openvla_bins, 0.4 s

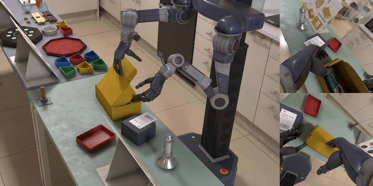R -49 -131 1907, 41 65 63, -81 58 -7, 96, tips 15 -11 123, 21 104 125, 4 106 125, -13 106 122, -28 104 102. L -7 -7 1856, -87 37 32, -5 -72 69, 45, tips 15 -17 125, 20 -77 126, 4 -77 125, -13 -77 121, -28 -79 109. Base. Camera 1118, 2 -85 -53

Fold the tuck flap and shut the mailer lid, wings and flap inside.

125 131 128 132 132 123 255 128 128 128 128 127 129 128 128 128 128 128 128 128 128 128 135 139 103 127 164 137 119 128 128 128 128 128 128 128 128 128 128 128 128 128 128 128 128 128 128
